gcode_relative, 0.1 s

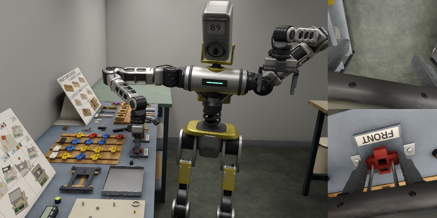R 308 -313 31, 0 0 -100, 98 22 0, 54. L 326 238 351, 0 0 -100, 0 100 0, 110. Base. Camera 1494 40 595, -94 -19 -29, -21 98 4

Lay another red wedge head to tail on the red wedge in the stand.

T1 G91 G1 X0.0 Y0.0 Z0.0 A0.0 B0.0 C0.0 S43.8
